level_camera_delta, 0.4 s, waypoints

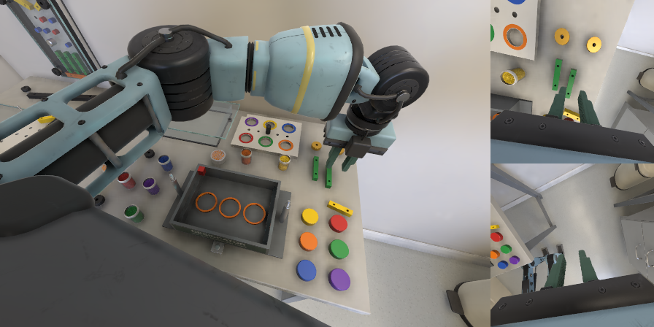R 428 248 -10, 0 100 0, 92 0 -40, 26. L 214 372 276, 0 100 0, 97 0 -25, 24. Base. Camera 430, 0 80 60, 100 0 0

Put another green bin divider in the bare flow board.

R500500500 L498508501500500500500 B500500500
